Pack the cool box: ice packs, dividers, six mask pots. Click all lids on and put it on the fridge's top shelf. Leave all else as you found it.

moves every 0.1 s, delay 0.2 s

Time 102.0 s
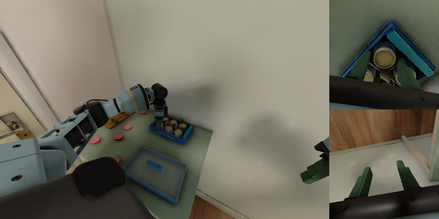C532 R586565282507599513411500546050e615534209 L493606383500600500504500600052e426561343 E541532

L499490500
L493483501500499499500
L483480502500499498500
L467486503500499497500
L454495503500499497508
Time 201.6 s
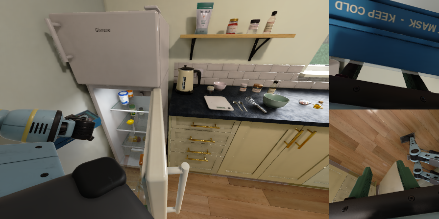C532 R612588198493599508429500430050e601543122 L374586366419524554444500417070e369529293 E541532

L501498499 B480538449
B481537451
B482535454
B483533456
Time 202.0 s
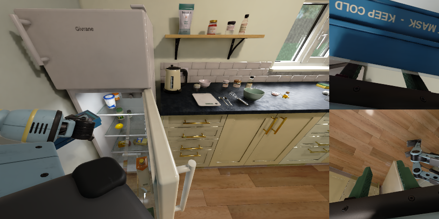C532 R612588199493599508429500430050e601543122 L374586366419524554444500417070e369529293 E541532

B484531458
B485529461
B486527465
B487524468
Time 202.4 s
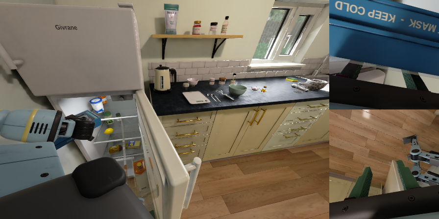C532 R612588198493599508429500430050e600543122 L374586366419524554444500417070e369529293 E541532

B488520472
B490517476
B492515480
B494512485
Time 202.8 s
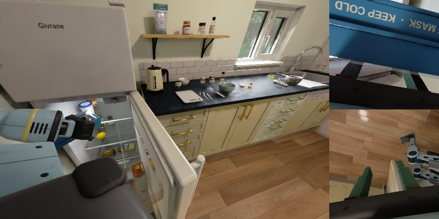C532 R612588198493599508429500430050e599543121 L374586366419524554444500417070e369529294 E541532

B496508490
B498504494
hold
hold
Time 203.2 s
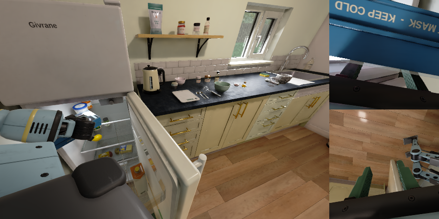C532 R612588198493599508429500430050e598543120 L374586366419524554444500417070e369529295 E541532

hold
hold
L503509511500503500500
L507520524500507500500
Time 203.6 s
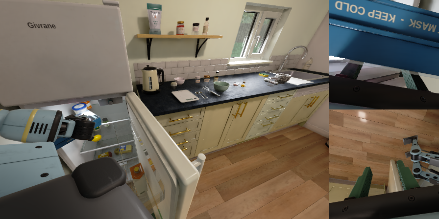C532 R612588198493599508429500430050e597543120 L374586366419524554444499417070e368529295 E541532

L510529534500509501500
L512534539500511501500
L512534541500511500500
L511531542500511500500
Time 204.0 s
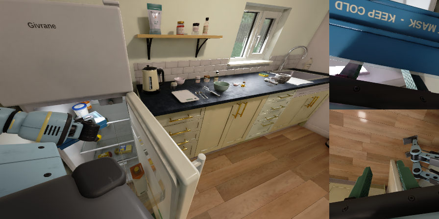C532 R612588198493599508429500430050e597543120 L376596377426524562436499423070e371533302 E541532

L509525542500511500500
L507519542500510500500
L505512542500510500500
L505507542500509500500
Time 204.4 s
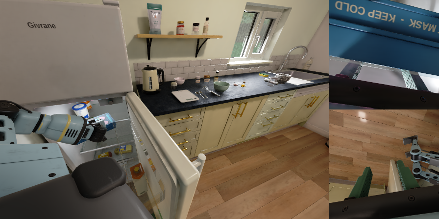C532 R612588198493599508429500430050e597543120 L381610396437524574424500435070e377542313 E541532

L503503540500508500500
L502500539500508500500
L501498538500508501500
L501498538501508501500
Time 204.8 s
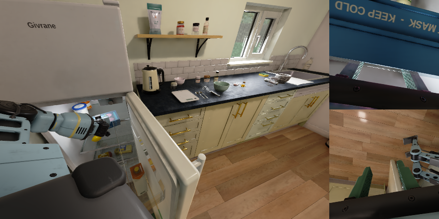C532 R612588198493599508429500430050e597543120 L382614415448524582416500446070e381548319 E541532

L501499538501507500500
L501498539500507500500
L502497538500507500500
L501498537500507500500
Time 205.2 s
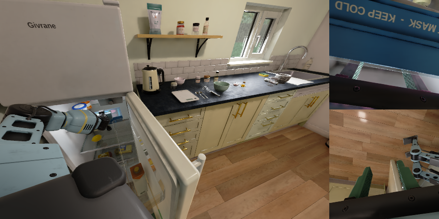C532 R612588198493599508429500430050e597543120 L382615432458524588410499457070e387554324 E541532

L501501534500506500500
L500503528501505500500
L500506515501503500500e521514510
L499507503
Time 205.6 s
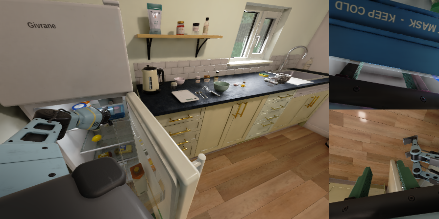C532 R612588198493599508429500430050e597543120 L383616448468524591406499467070e396562330 E541532

L500507500
hold
hold
hold
